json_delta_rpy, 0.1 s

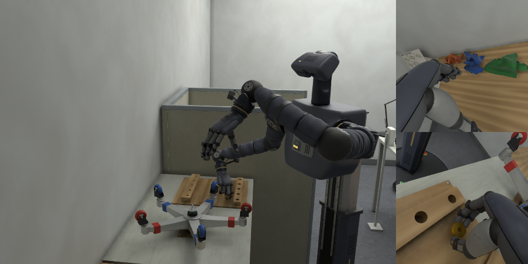R 140 -551 786, 0 0 -100, 15 99 0, 22, tips 15 27 124, 24 64 125, 6 64 125, -10 41 58, -21 40 52. L 546 95 1280, 0 0 -100, -100 0 0, 96, tips 15 12 123, 21 -106 124, 4 -106 125, -13 -107 122, -28 -104 102. Base. Camera 1134 1150 1672, -42 -87 -26, -90 43 0

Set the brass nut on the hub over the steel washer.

{"right": {"position": {"x": 2.7, "y": 4.3, "z": 15.0}, "rotation": {"roll": -0.1, "pitch": -0.1, "yaw": 0.5}, "grip": 0.08}}
